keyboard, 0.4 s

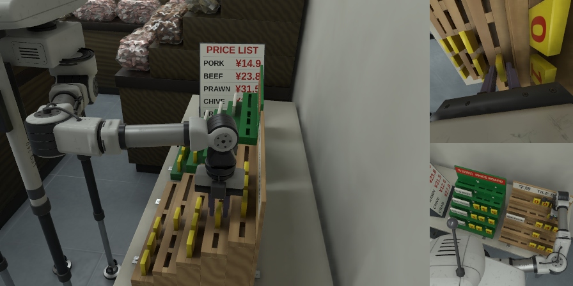R 27 577 593, 1 100 -1, 99 -1 -12, 22. Base. Camera 783, 2 54 84, 100 -3 0

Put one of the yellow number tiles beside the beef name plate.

> f1 x22
